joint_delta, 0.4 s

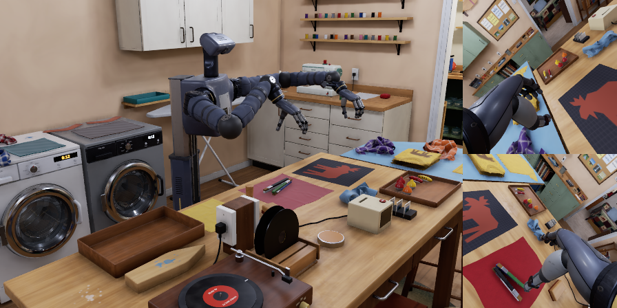R joints 80 45 -59 126 61 -103 68, 485 -155 266, 0 0 -100, 100 0 0, 96, tips 15 -12 123, 21 106 124, 4 106 125, -13 107 122, -28 104 102. L joints 95 50 -88 77 94 -50 -3, 691 259 251, 15 -9 -99, -86 49 -17, 50, tips 15 -14 124, 21 -79 125, 4 -79 125, -13 -80 122, -28 -82 109. Torso joints 728. Base. Camera 897 -1945 734, -34 89 -30, 93 35 -2

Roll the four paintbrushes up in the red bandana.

R501499500502500498501500 L501503501503500500500501t500500500i500500500m500499500r500500500l500500500 B517498377
